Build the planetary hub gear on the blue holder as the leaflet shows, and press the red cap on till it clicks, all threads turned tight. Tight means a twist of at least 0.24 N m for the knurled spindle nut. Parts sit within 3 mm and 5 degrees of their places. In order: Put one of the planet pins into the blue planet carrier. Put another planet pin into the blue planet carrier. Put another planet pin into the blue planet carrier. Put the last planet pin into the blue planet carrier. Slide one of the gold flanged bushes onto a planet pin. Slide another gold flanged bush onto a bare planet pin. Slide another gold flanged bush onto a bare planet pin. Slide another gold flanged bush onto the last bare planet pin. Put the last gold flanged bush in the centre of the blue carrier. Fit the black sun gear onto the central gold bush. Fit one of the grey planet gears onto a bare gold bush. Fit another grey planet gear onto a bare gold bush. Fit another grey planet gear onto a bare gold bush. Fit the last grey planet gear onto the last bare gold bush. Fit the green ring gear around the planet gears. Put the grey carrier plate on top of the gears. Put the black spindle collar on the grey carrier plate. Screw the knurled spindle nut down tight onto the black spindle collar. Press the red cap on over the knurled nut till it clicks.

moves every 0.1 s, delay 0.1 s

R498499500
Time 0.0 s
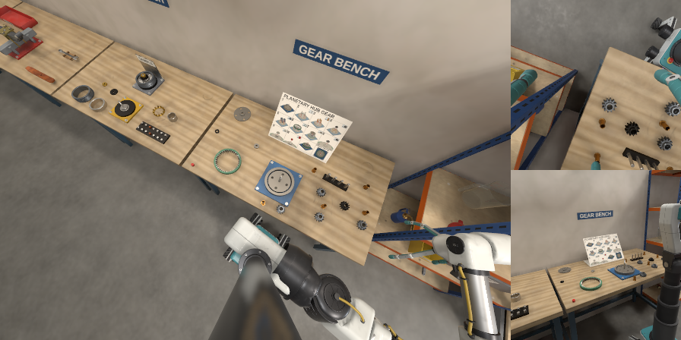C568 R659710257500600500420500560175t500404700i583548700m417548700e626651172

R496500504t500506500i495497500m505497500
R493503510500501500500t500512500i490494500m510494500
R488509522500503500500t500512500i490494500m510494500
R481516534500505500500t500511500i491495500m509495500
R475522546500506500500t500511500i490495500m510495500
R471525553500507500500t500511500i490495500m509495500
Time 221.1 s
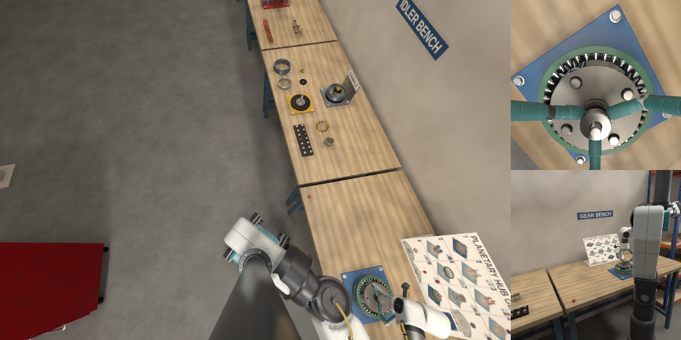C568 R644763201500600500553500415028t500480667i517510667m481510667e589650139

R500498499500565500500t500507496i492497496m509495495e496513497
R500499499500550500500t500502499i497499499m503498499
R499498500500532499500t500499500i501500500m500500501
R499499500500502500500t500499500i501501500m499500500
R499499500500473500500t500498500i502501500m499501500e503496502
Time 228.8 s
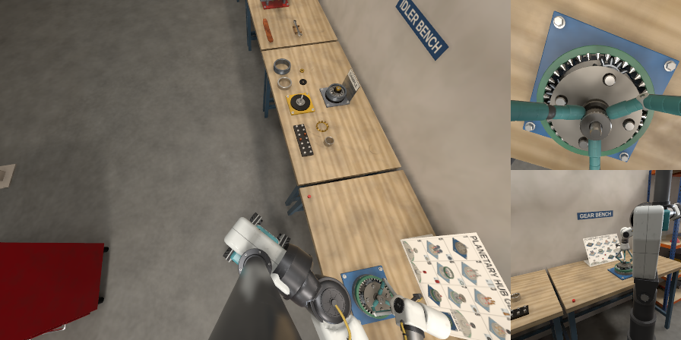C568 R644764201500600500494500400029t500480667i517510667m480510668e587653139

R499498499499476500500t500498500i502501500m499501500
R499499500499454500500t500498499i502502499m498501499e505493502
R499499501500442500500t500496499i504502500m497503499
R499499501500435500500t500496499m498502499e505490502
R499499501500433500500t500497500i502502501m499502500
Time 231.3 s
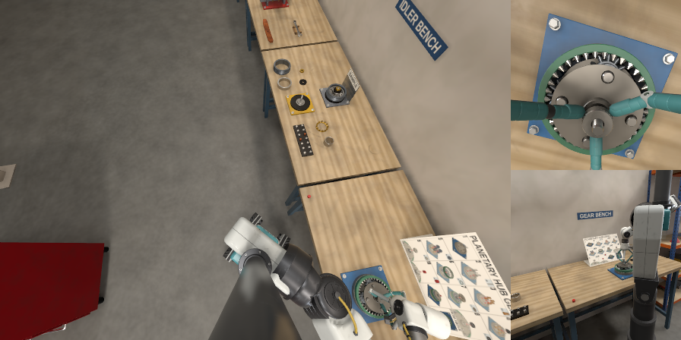C568 R644764201500600500507500600030t500479667i521512667m482510667e593640143

R499498501499503500500i491495496m507496497
R499498501499518500500
R499498501500537500500i491495496m507496497e498505498
R499498501500556499500
R499498501500567499500e495512496
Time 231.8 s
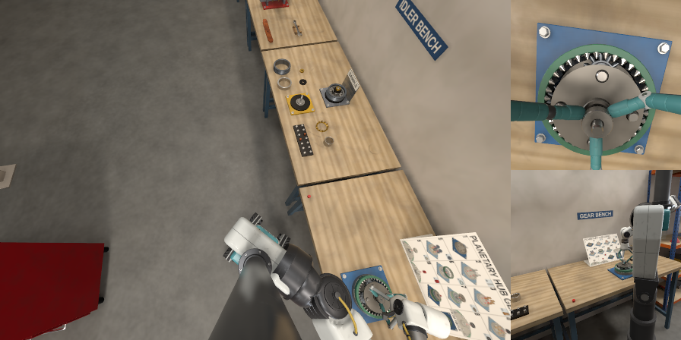C568 R644764201500600500529500596029t500480667i520511667m483510667e593640143

R499498501500573499500t500507497i490495496m508496496
R500498501500575500500t500508496i489495495e496512496
R500498501500576500500t500509496i488494495m509495495e497512497
R500498501500577500500t500510495i487494494m510494495
R500498501500577500500e497513498
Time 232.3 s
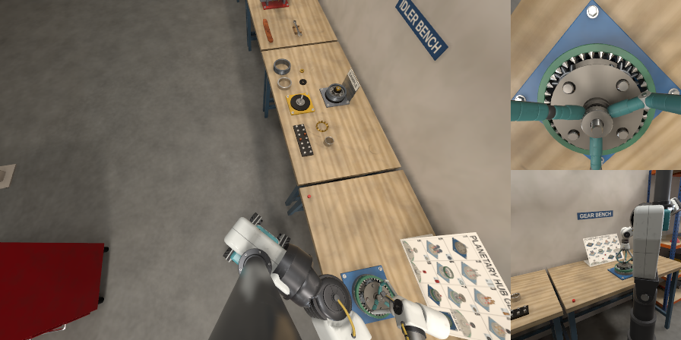C568 R644764201500600500596500528028t500480667i520510667m483510667e591644141

R501498501500577500500
R501498501500577500500e496514497
R501498501500577500500
R501498501500577500500e496516498
R501498500500576500500
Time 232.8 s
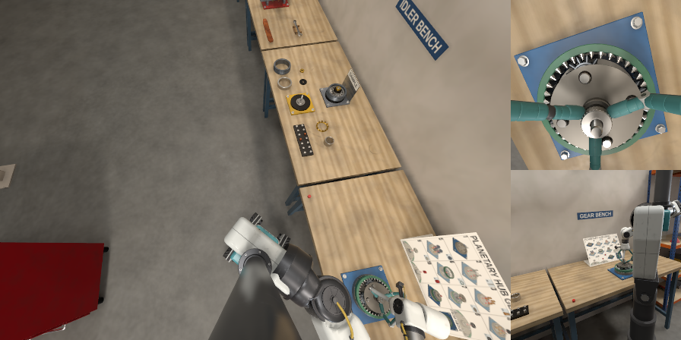C568 R644764201500600500573500431028t500480667i519510667m483509667e589648140

R501498500499572500500e496516497
R501498500499565500500t500507497i492496496m508496496
R501499500499551500500t500502499i497498499m503499499
R501499499500533499500t500499500i501500500m499500500
R501499499500504500500t500499500i501501500e500503500
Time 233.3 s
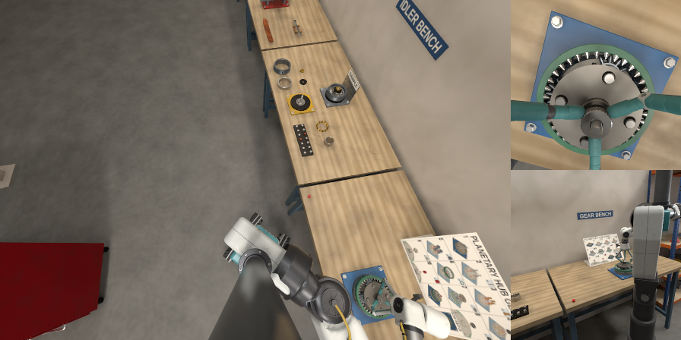C568 R644764201500600500493500400029t500479667i519511667m481510667e587653139

R500499500500476500500t500498500i502501500m499501500e502499502
R500499500500454500500i502502500m499501500
R500499500500441500500t500496500i504502500m497503500e506489503
R499499501500435501500t500496500i502502500m497503500
R499499501500433501500t500496500e507489503
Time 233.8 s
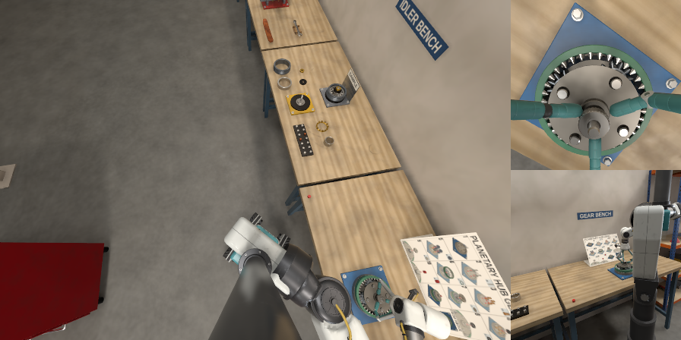C568 R644764201500600500533500406038t500475667i523513667m478512668e588652139

R499499501500432500500t500499500
R499499501500432500500e504491502
R498499500500432500500i501500500
R499498501500432500500e505491503
R499498501500432500500
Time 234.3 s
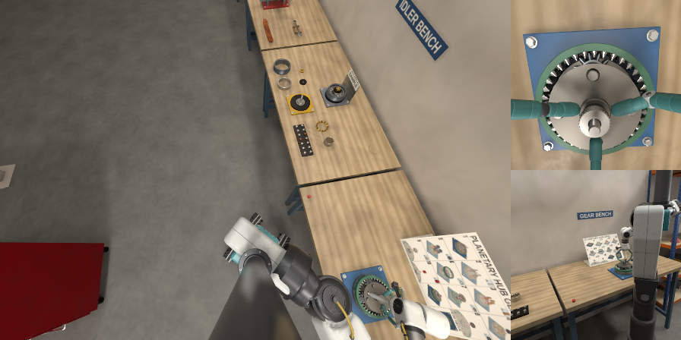C568 R644764201500600500595500470041t500473668i523514667m476513668e590647140

R499499501500431500500e506492504
R499499501500431500500
R499499501499432501500e507493504
R499499501499436501500
R499499501500442500500t500503500i498499500m503499500e504495503
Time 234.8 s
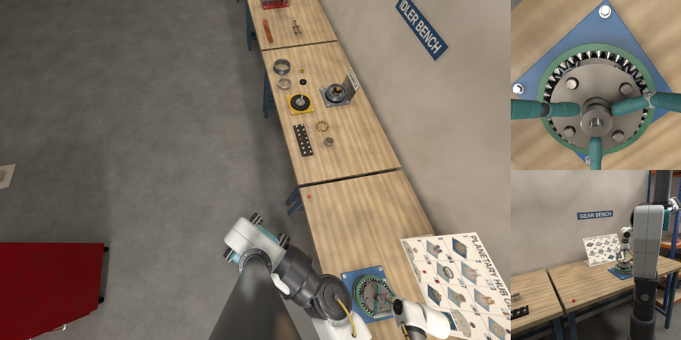C568 R644764201500600500581500559042t500473668i524514667m476513668e591644142

R499499501500454500500t500505500i496498500m505498500
R498499500500467500500t500505500m505497500
R499498500500481500500t500505500i496498500m504497500
Rt500505500i500499500m504497500
Rt500501500i499499500m501500500
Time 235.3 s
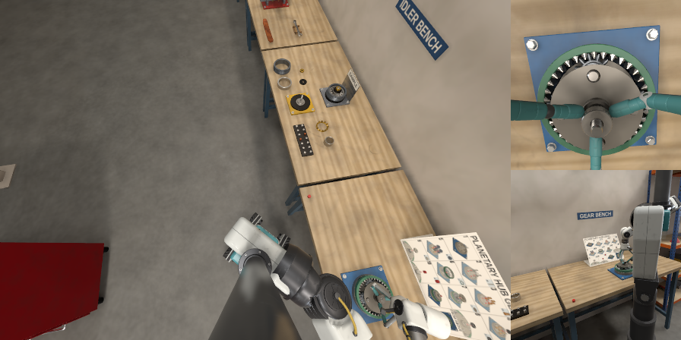C568 R644763201500600500540500591031t500479668i520512668m481510668e592641142

Rt500504497i495496497m505498497
Rt500507495i490494494m509495494
Ri491494495m508495495
Rt500506497
Ri492495496
R499498501500508500500t500509495i488493494m511494494
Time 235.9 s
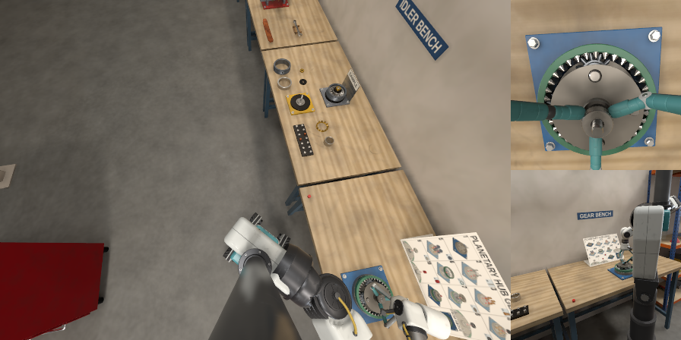C568 R644764201500600500539500592029t500480667i520511667m483510667e592641142

R499498501500524500500i487493494m512494494
R499498501500540500500e498509498
R499498501500554500500t500509495
R499498501500559500500
R500498501500558500500t500510495i486493493m512493494e498510498
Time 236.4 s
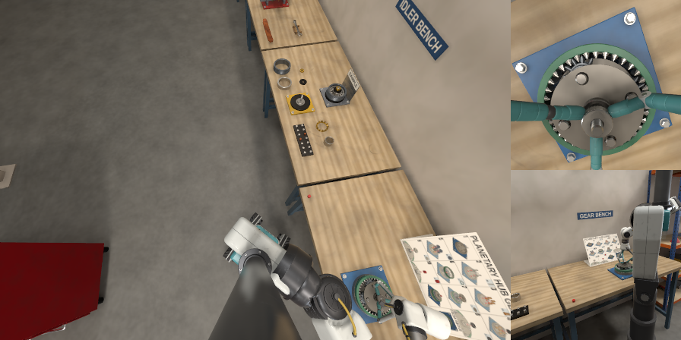C568 R644764201500600500574500567028t500480666i520511667m484510667e592642142

R500498502499553500500t500512494i484492492m514492493
R500498502500547500500t500513492i482492490m515491491
R500498501500541500500
R500498502500538500500e499508499
R500498501500537500500t500513493
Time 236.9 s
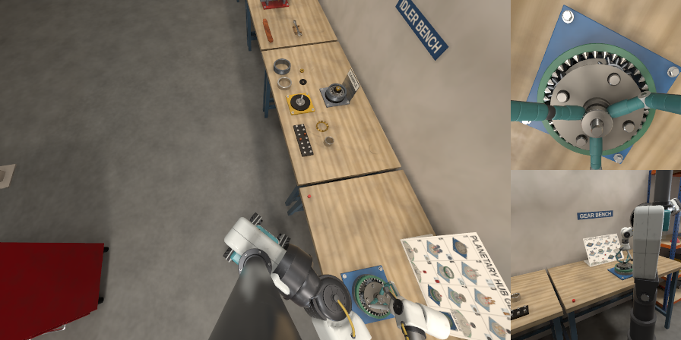C568 R644764201500600500600500506027t500480666i519510666m484509666e591645141

R501498501500537500500
R501498501500537500500
R501498501499537500500e500507499
R501498501499533500500
R501498501500526500500
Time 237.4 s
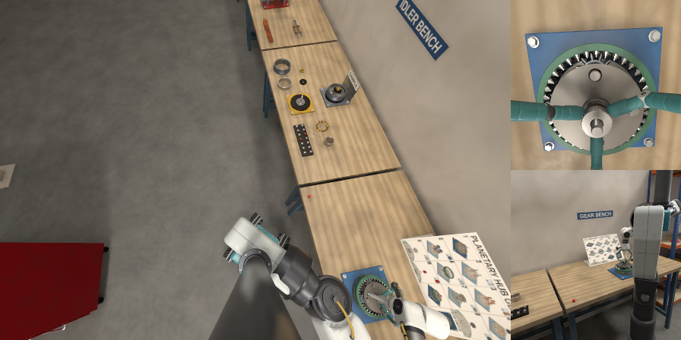C568 R644764201500600500590500457027t500480666i520509666m484510666e590647140

R501498501500519500500i481495491m514489491
R502498501500515500500
R502498501500513500500
R502498501500513500500i480497490m513488491
R500499501500497500500
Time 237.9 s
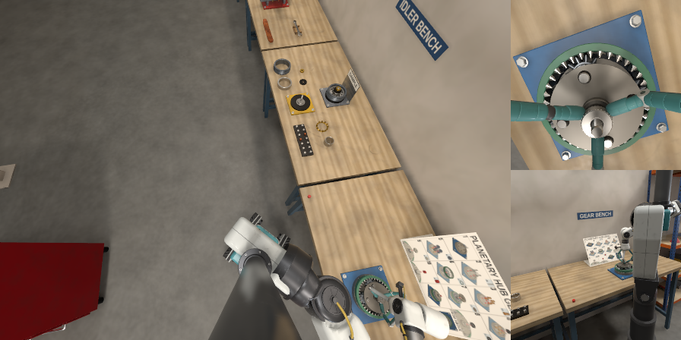C568 R644764201500600500577500436027t500480666i520508666m485511666e589649140

hold
hold
Ri481495491m513487491
hold
Rt500507497i490497496m508493496
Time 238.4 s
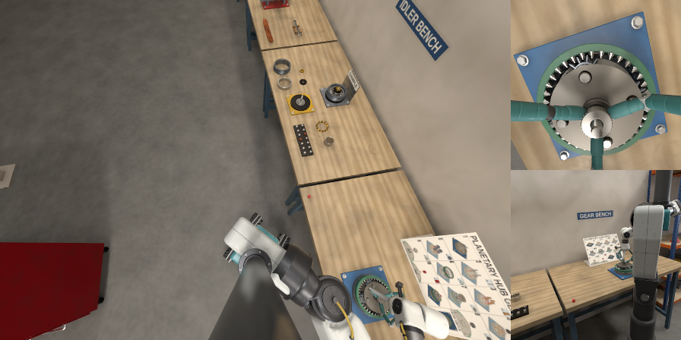C568 R644764201500600500580500440027t500480666i518511666m484511666e589648140

R499498500t500501500i499499500m501499500
R499495500t500499500i501500500m500501500
R499488501t500499500i501500500m499501500
R498478505t500499499i501501499m499501499e494500497
R495466514500498500500t500498499i502501499m498501499e494499497
R491464527500496500500t500497499i503502499m497501499e502501501
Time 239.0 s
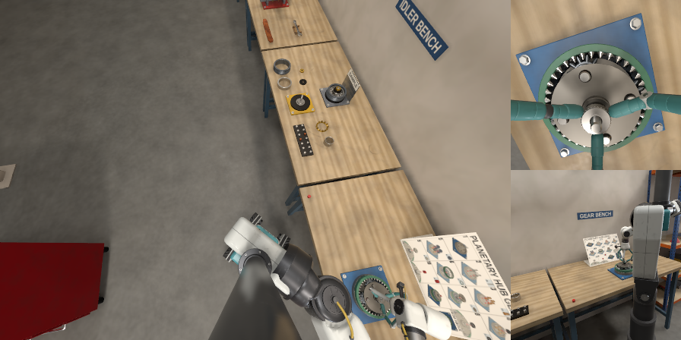C568 R643760201500600500580500440032t500478666i520512666m483512667e587647139

R486473544500492500500t500497501i502501501m495502501e517504509
R482487557500490501500m499499501e532508517
R480500565500488501500t500503500i496497500m505496499
R480507568500488500500t500501501i499500501m500498501
R479511568500487500500t500501500i498499500m501499500
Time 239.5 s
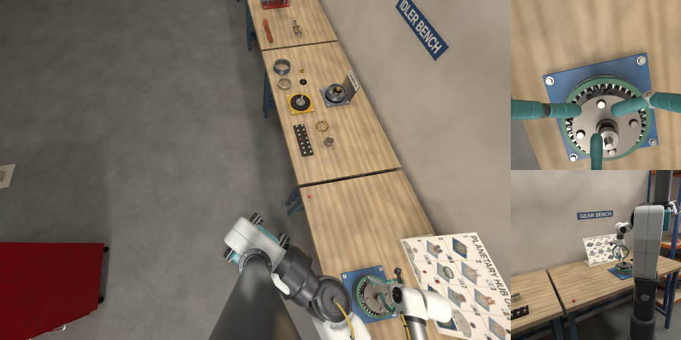C568 R639753217500600500585500448036t500475667i522513667m480512667e595649143

R478513569500486500500t500507497i492496497m507496497
R477514568500486500500t500501499i498499499m502499499
R475514568500485500500t500505498i494496497m505497497
R474514567501485500500t500497502i503502502m495503502
R472514566501485500500t500498502
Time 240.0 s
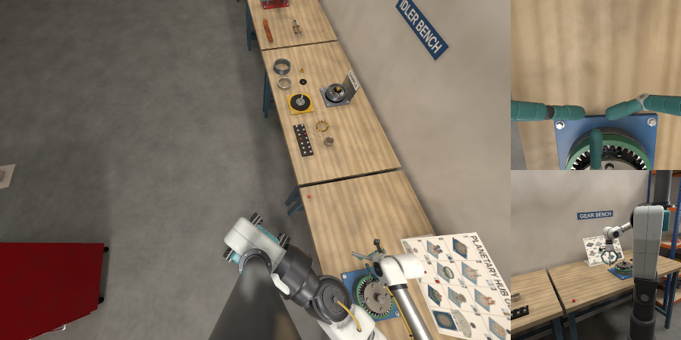C568 R630758244500600499593500465025t500479665i517510665m485509665e616653160

R471514565501485500500
R469514564501485500500i502501501e538515566
R467514563500484500500e534514568
R465514562500484500500
R463514560500485500500
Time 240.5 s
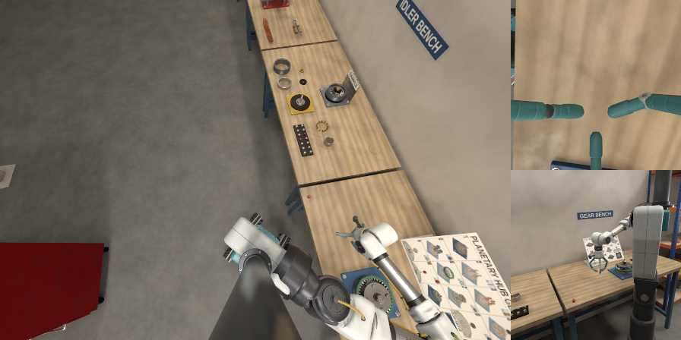C568 R619764269500600500599500485032t500478667i519511667m481511667e634660185

R460514559501485500500
R459513558501485500500
R457513557501485500500e508517571
R456514556501486500500e503517572
R456514556501486500500e498516572
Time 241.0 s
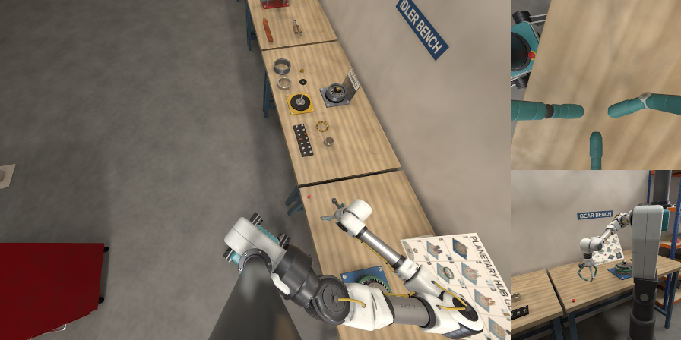C568 R605770292500600499600500506032t500478667i519511667m481511667e641668215

R456513556501487500500e493517571
R457513555501487500500e489516568
R458513553500488500500
R463511547500490500500
R470508537500493500500
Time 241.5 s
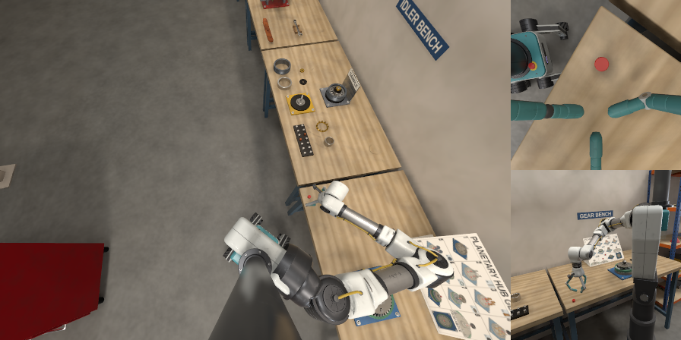C568 R588776314500600499597500524032t500478667i519511667m481511667e639674245

R479505524501495501500
R488502513
hold
hold
hold
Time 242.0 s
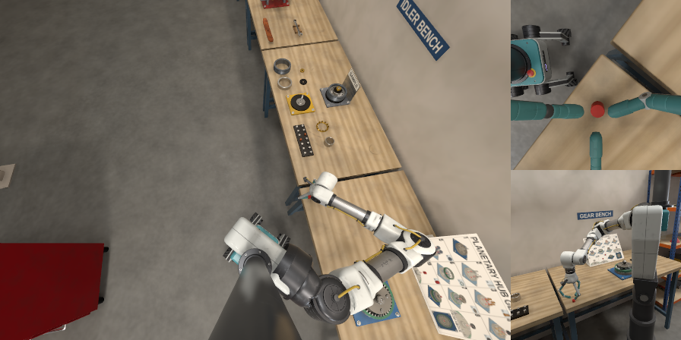C568 R581778324500600500595501531032t500478667i519511667m481511667e635677256

hold
R499506500500500499500
R500514501
R500520500
R500520500t500503500i498498500m502499500e497508501
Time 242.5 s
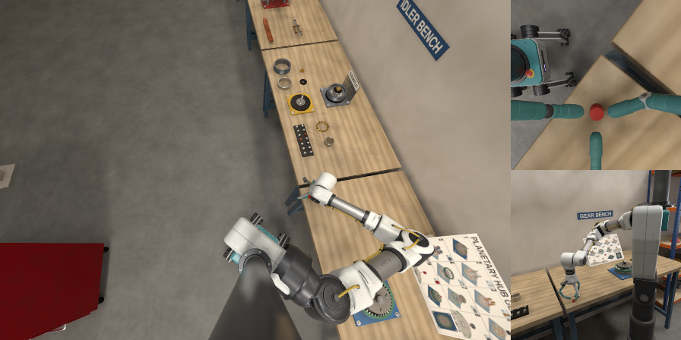C568 R581781324500600500595500531032t500478667i519511667m481511667e635678256

R499514500t500505500i496497500m504498500
R499508500
Rt500505500i496498500m504498500
Rt500505500i496498500m504498500
Rt500505500i496498500m504498500
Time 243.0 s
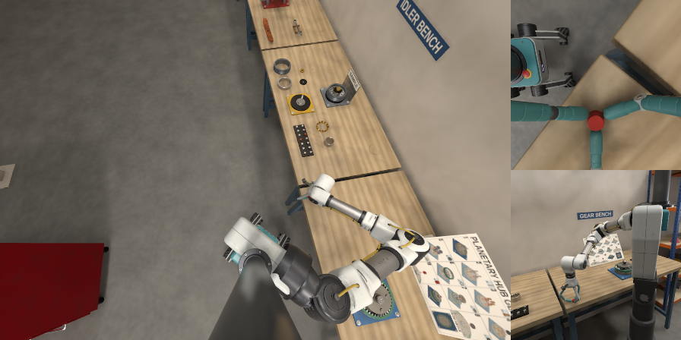C568 R581786324500600500595500531018t500485667i514508667m486508667e633681257

Rt500505500i496498500m504497500
Rt500501499i498499499m501499499
Rt500503497i496498497m504497497
Rt500505496i493496495m507496496
Rm507496496
R499498500
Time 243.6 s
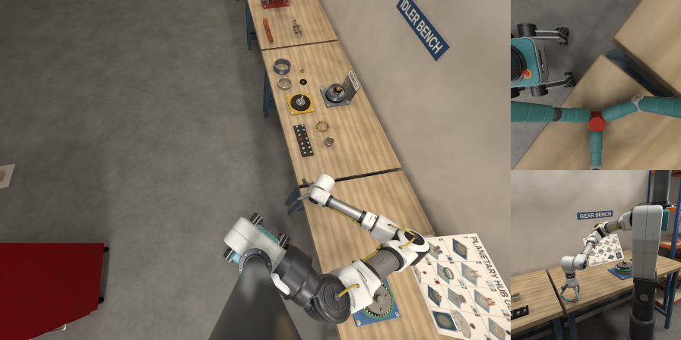C568 R581786324500600500595500531014t500487666i512507667m488507667e633681257

R500491498
R502483495
R511475483
R521471470
R532473456e521476443
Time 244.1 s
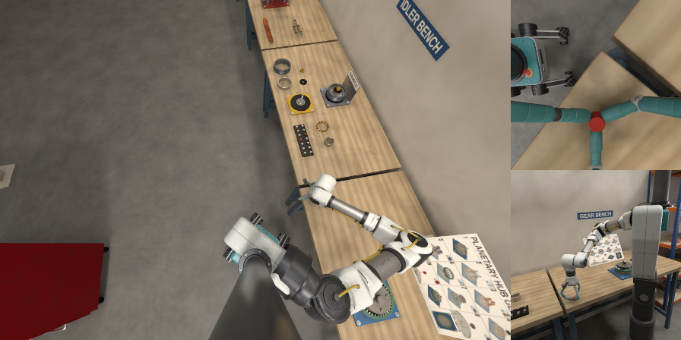C568 R582782323500600500595500531014t500488666i512507667m488507666e635679255

R538477447e519477432
R541481442e515478426
R542483441e510478422
R542484440e504479421
R541485440e499478419
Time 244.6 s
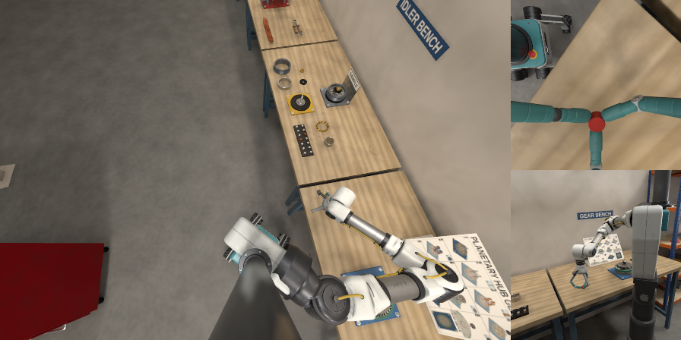C568 R597773303500600500595500531014t500488666i512507667m488507666e642670229

R540485439
R539484439
R538484438
R535485436
R533484435
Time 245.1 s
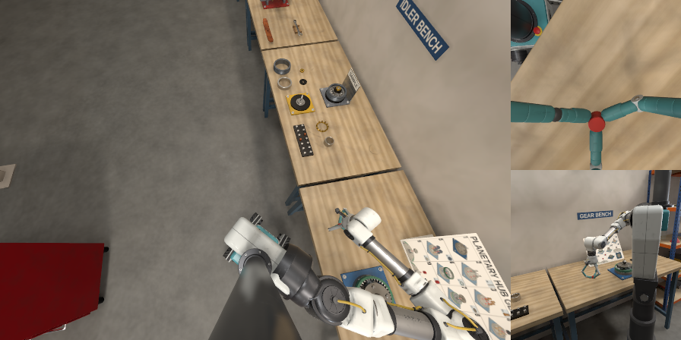C568 R614768280500600501595500531014t500488666i512507667m488507666e639662198

R531484434
R529484433
R527484432
R525485431e448488435
R523484430e445489439
